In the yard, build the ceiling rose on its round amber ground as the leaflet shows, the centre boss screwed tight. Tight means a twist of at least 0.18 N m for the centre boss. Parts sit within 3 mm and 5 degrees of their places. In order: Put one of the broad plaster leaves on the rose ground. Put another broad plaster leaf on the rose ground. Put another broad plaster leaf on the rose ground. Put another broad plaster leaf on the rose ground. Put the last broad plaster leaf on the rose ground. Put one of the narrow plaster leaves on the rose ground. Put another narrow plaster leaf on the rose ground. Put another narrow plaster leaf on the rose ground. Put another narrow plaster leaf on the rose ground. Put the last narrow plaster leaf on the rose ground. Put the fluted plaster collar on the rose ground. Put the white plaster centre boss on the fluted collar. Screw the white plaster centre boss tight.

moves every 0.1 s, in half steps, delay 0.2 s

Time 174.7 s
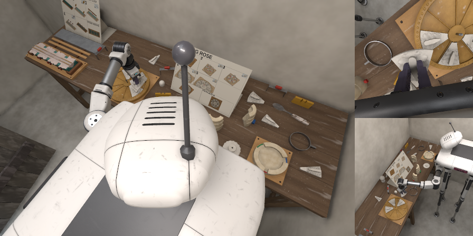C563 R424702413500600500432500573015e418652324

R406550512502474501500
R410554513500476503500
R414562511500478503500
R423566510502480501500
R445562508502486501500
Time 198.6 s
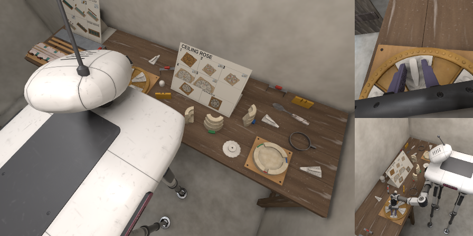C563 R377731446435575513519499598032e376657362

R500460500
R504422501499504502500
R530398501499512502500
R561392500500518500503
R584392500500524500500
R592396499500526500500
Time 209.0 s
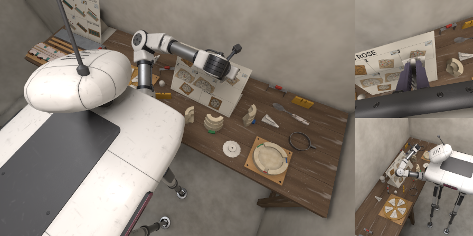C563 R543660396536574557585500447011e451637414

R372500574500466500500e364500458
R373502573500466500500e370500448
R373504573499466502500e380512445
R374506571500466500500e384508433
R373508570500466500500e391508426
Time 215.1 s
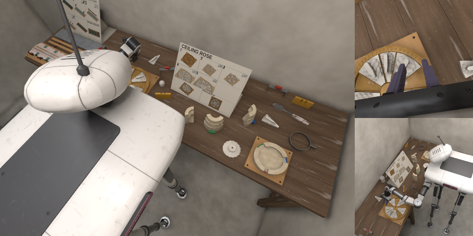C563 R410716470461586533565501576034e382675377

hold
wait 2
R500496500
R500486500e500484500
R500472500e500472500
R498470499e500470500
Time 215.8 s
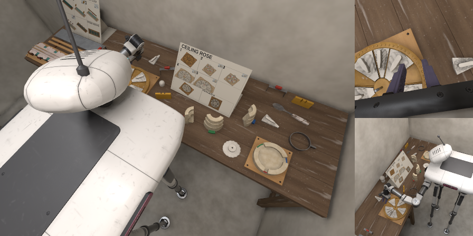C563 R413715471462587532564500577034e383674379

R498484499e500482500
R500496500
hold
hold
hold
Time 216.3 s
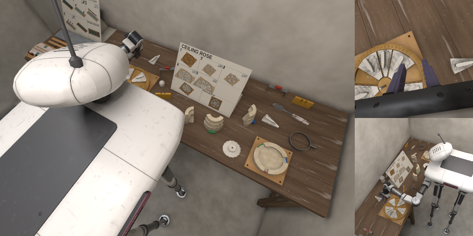C563 R413710470462587532564500577034e383669379

B501501500
B507507500
B515516500
B521523500
B520522500
B513513500
hold
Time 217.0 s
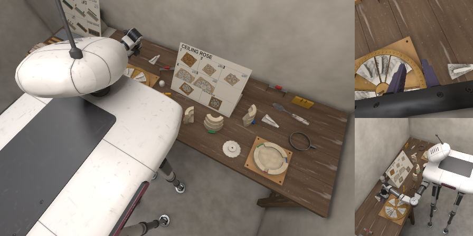C563 R409711481462587532564500577034e380669389

hold
hold
hold
hold
hold
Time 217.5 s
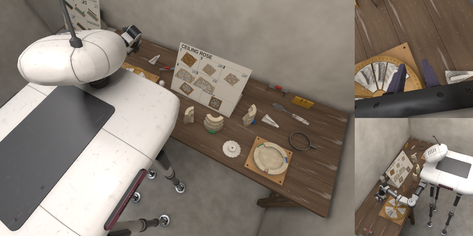C563 R409710482462587532564500577034e380669390

R504500501
R528498517497498498500
R555498534495494493500
R581496546493490489500
R593496551492486488500
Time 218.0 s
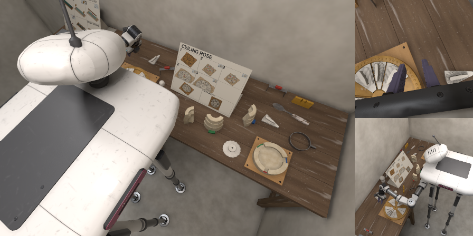C563 R413710484463588530564500577034e384669396

R601494550490486487500
R605494548490484484500e584480574
R607494542490484484500e584472567
R609494536491484483500
R612494526491484483500
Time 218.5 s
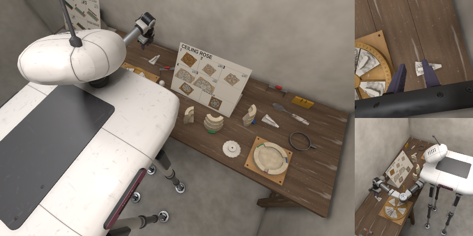C563 R438709497471594518553500585034e404665416

R614496517492484484500
R616496503494486485500
R614498486494488485500
R607500468496490489500
R604500453498494493500
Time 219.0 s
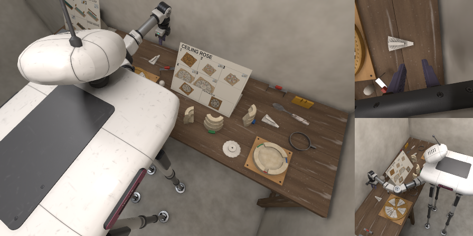C563 R467708501483598508541500591034e424665426

R600500445
R599502443
R599502443e535452507
R600502445
R598498445e549460509
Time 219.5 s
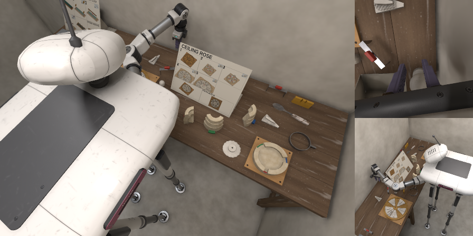C563 R494708488487599506538500592034e434664429

R600506445e555480508
R598508448e561484507
R598516448
R594532452
R591546460
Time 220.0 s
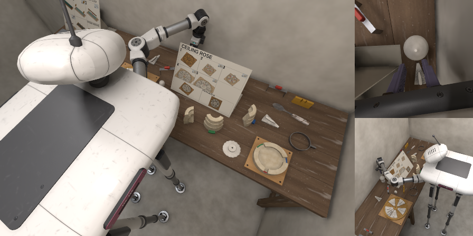C563 R519710474487599506538500592034e449658431

R571550472
R551544481
R525526492
hold
hold
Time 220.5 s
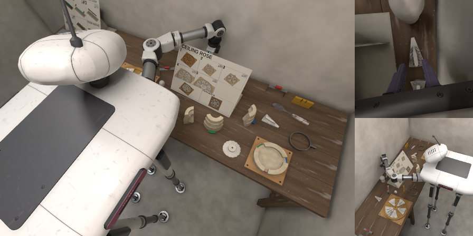C563 R538720466487599505538500592034e462663431

hold
hold
hold
Re503476500
Re501444496
R500500500e508428493
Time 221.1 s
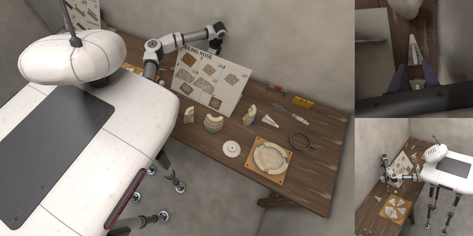C563 R538721466487599505538500592034e462661431

Re513428490
Re516432487
Re518434484
R499498502e522436482
Re521450483
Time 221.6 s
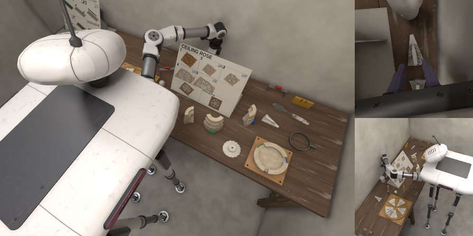C563 R538721466487599506538500592034e465644429

R499498502498498499500
R500500500
R500500500500500500500
R500500500
R500500500
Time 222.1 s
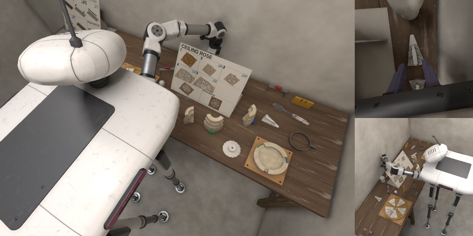C563 R538721466487599505538500593034e467637427

R500512500500504500500
R500530500500508500500
R500544500500510500500
R500550500500510500500
R500544500500508500500
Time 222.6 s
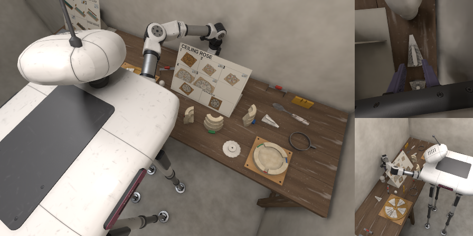C563 R538724466487599506541500591034e468640427

R500536500
R500522500
hold
hold
hold
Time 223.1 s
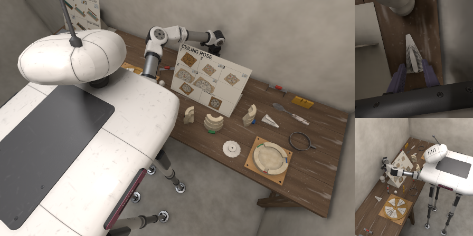C563 R538733466487599506545500589034e468644428

R500510500
R502520501
R502522501
R502518501
hold
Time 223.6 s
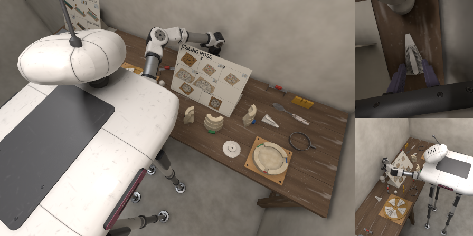C563 R538737466487599506545500589034e469646429

hold
hold
R500500500500500500466
hold
hold
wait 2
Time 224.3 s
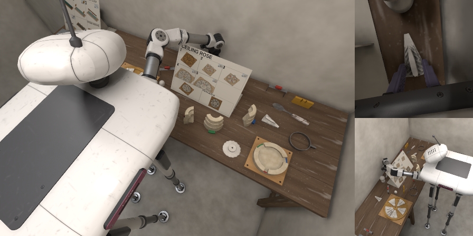C563 R539738467487599506545500589025e469646429

hold
hold
hold
R497470498
R494436498
R488406498
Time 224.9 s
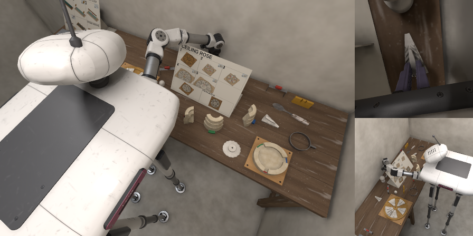C563 R538736466487599506545500589011e469645429

R484398498e467452489
R472398503500500500500e457464494
R457406512e446482498
R436426529e436494500
R419452540e429510502
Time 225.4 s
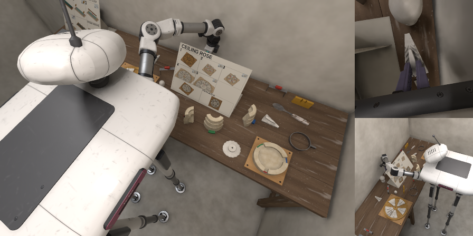C563 R532711467488599507545499589011e459635426

R407476549e428514501
R405492552
R404498554
R404502554
R404502554
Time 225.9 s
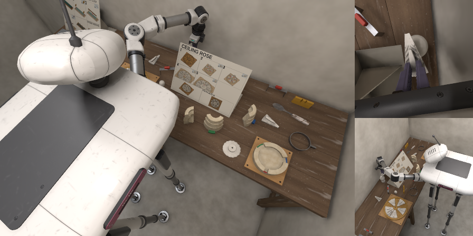C563 R507704480488599506545500589011e441637426

R402502555
R402502555
R404504554502498501500
R401506544500494500500
R398506529500492500500
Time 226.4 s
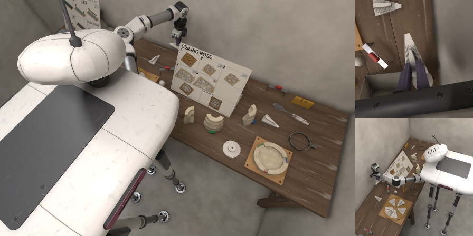C563 R484705493488599507545500589011e430639424

R398508500500490500500
R401508470502490501500
R410510443500490500500
R418508427500490500500
R429510415497488500500e413498439
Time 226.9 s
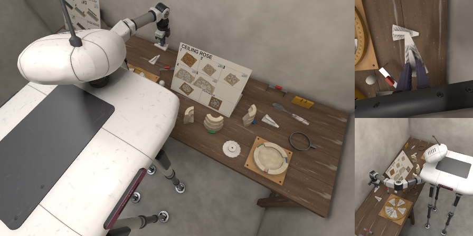C563 R459707491487599506537499593011e412637416

R437510409497488500500e413512436
R442510405498488499500e421506432
R446510404498488499500
R449512400498488499500e435504425
R450516402497488500500e433524424
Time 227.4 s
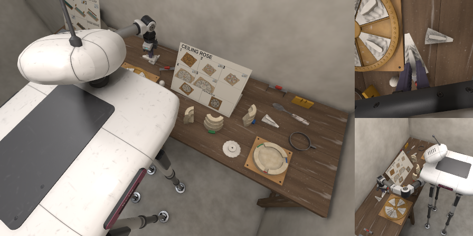C563 R441710465487599505526499596011e391636398

R451520405497490500500e438522420
R451526405499492502500
R454540410500494500500
R458552418
R471556444498498499500
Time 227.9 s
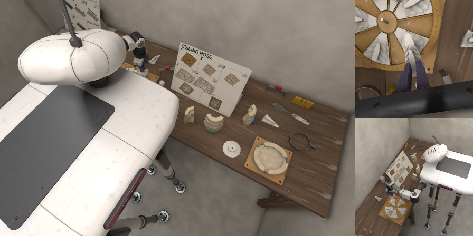C563 R429716443486599504520499598011e377639377

R485552468
R494534488
hold
hold
hold
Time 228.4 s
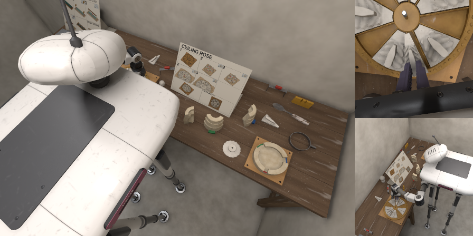C563 R425727435487599503519500598011e373643371

R500506503
R501512506
R501514506500502500500
R499512504
R499512502
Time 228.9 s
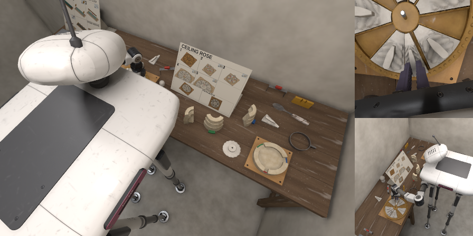C563 R425728436487599503519500598011e373644372

R500514500
R500512500
R500510500
hold
hold
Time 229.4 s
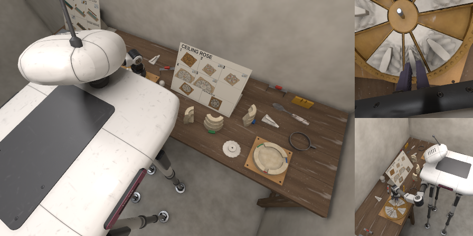C563 R425731436487599503520500598011e373646372

R500500500
hold
hold
hold
R500500500500500500517
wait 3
R500498500
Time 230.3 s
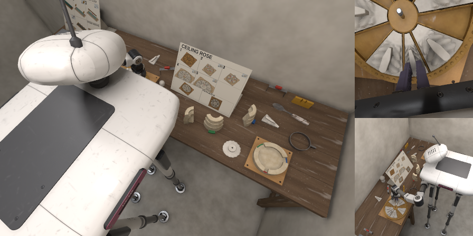C563 R425731436487599503520500598025e373646372

R500476500
R500448500499500502500
R501420506499502502500
R506408515500504500506
R518424545500506500500
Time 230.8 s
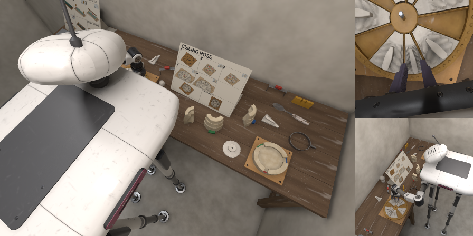C563 R425724436486599503520500598028e374640371

R533454577500508500500
R543478600500510500500
R543488606500510500500
R542492605500512500500
R543496603500514500500
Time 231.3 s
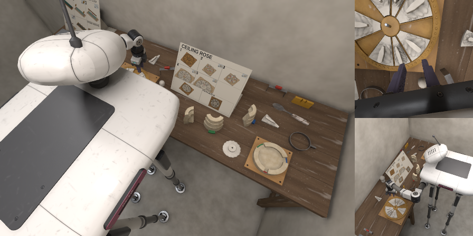C563 R432710452487599503526500596034e382637386

R545498605502514501500
R545500605502514501500
R549500603502514501500
R553500601503512500500
R563502594503512500500
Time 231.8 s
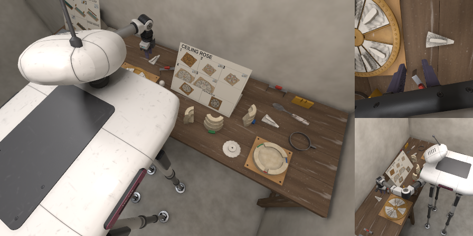C563 R443709479487599504537501593034e399641407

R572502586502512501500
R586500566502512501500
R599500543503510500500
R603500508503508500500
R603502477
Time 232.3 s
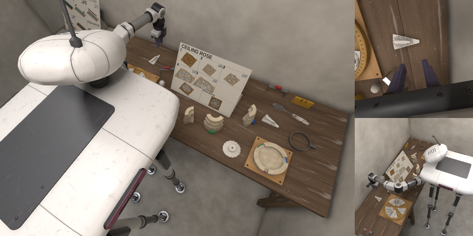C563 R465709500488599506548501588034e421646423

R599502456502502501500
R598500448e531498509
R598500445
R598502445
R598500445
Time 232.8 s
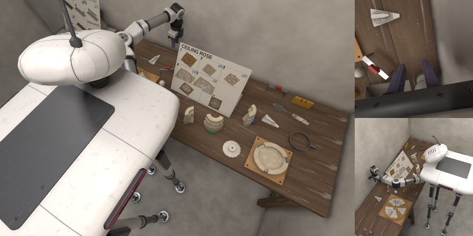C563 R488709492487599507549500587034e431645426

R598500445
R598502445
R598502445
R598502445
R598502445
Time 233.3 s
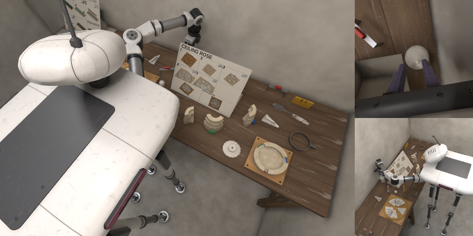C563 R514709478487599507550500587034e445644429

R598506445
R598510445
R596518446
R595524448
R593536451
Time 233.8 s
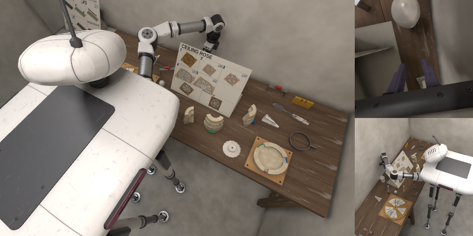C563 R539710464487599507550500587034e464646429

R588546457
R570552466
R549548477
R527532488
R511512496
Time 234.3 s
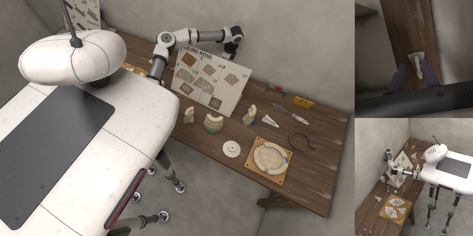C563 R560721453487599506550501587034e482653427

hold
hold
hold
hold
Re500486497
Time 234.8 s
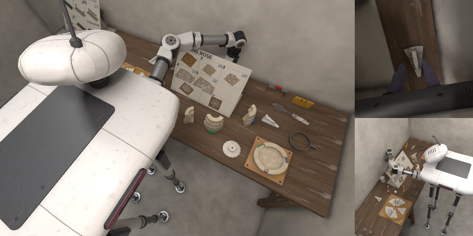C563 R562724452487599507549501587034e483654427

Re506466492
Re513452487
R500500500e517446482
Re516446480
Re515456481
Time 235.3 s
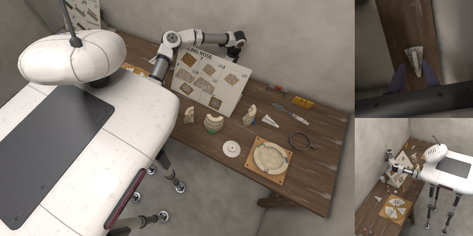C563 R563724452487599507550500587034e485645424

R500498500
hold
hold
R499514502500502500500
R500528503500504500500
R502536501500504500500
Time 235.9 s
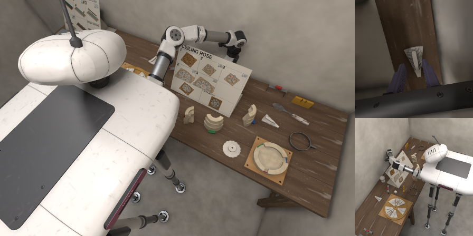C563 R563724452488599507550500587034e487640422

R502534501501504498500
R500530500
R500522500
R500512500
hold
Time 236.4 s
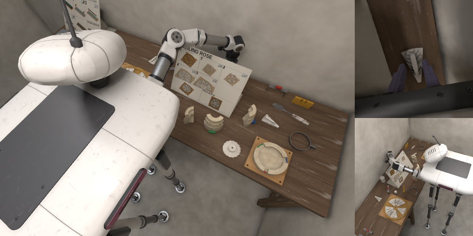C563 R563732452488599508552500585034e488644423

hold
R500510500
R501520498
R501524498
R501518498
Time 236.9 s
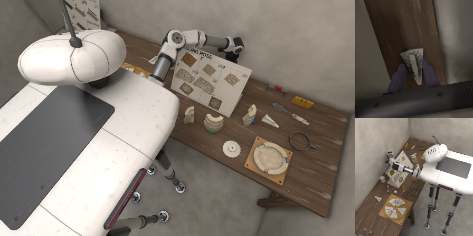C563 R563735452488599508552500585034e489646423

hold
hold
R500500500499500502500
R500500500499500502466
hold
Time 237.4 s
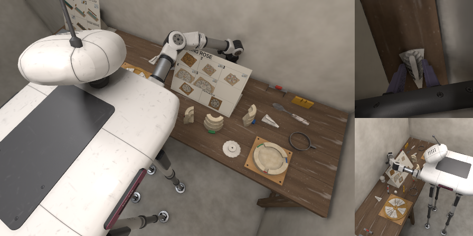C563 R563738452488599507552500585034e489647423

hold
hold
hold
hold
hold
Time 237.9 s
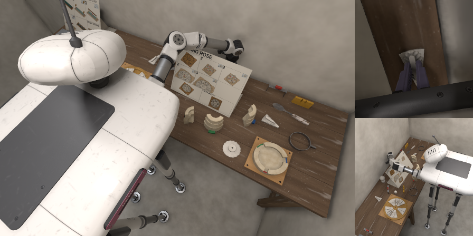C563 R563737452488599507552500585011e489647423

hold
R497470500
R494436498501500498500
R488404498
R483396499e464456500
R470398512e455462502
R451412523e441476509
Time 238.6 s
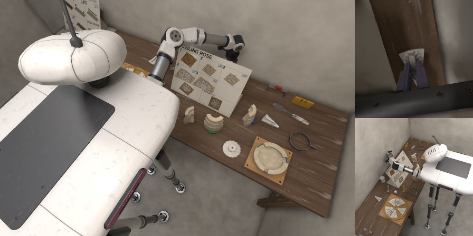C563 R561723452489599508552499585011e484638423

R429434538e425492517
R413458548e415504520
R404478554e418500514
R402488555
R402494555e421508506
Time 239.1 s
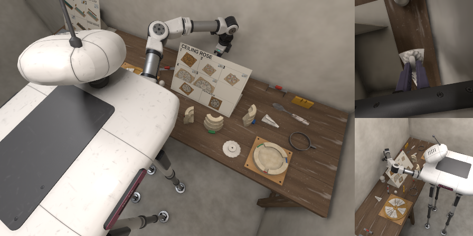C563 R545706460489599508552499585011e465635426

R402498555e421524509
R402502555
R401500557
R401500557
R402502555
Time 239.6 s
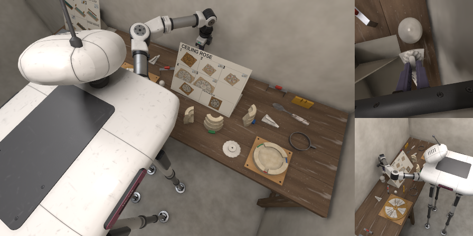C563 R519705474488599508552500585011e446637427

R402504555500510500500
R402502555500522500500
R408500555500530500500
R413502551500536500500
R420504546500538500500
